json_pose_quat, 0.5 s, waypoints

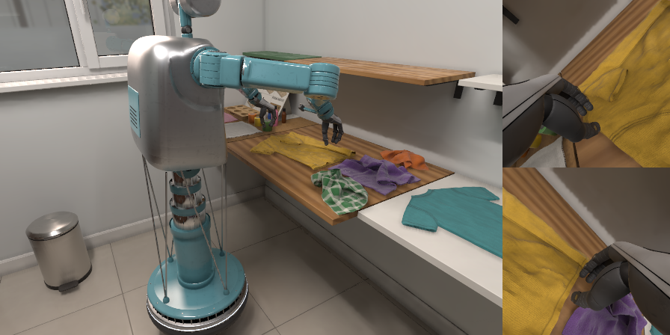R 576 -193 879, 0 0 -100, 100 9 0, 28, tips 15 25 124, 21 68 125, 4 69 125. L 483 150 879, 0 0 -100, -100 -5 0, 24, tips 15 -29 124, 21 -67 125, 4 -68 125. Base. Camera -313 -1118 1328, 44 80 -41, 87 -49 -2
{"right": {"position": [0.576, -0.193, 0.879], "rotation": [0.000, 0.675, 0.738, 0.002], "gripper": 0.028, "thumb": [0.015, 0.025, 0.124], "index": [0.021, 0.068, 0.125], "middle": [0.004, 0.069, 0.125]}, "left": {"position": [0.483, 0.150, 0.879], "rotation": [0.001, 0.723, -0.691, 0.002], "gripper": 0.024, "thumb": [0.015, -0.029, 0.124], "index": [0.021, -0.067, 0.125], "middle": [0.004, -0.068, 0.125]}, "base": [0.000, 0.000, 0.000]}

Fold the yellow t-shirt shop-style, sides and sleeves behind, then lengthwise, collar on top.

{"right": {"position": [0.486, -0.197, 0.828], "rotation": [0.000, 0.674, 0.739, 0.003], "middle": [0.004, 0.068, 0.125]}, "left": {"position": [0.378, 0.089, 0.827], "rotation": [-0.001, 0.839, -0.544, -0.001], "gripper": 0.028, "thumb": [0.015, -0.025, 0.124], "index": [0.021, -0.068, 0.125]}}
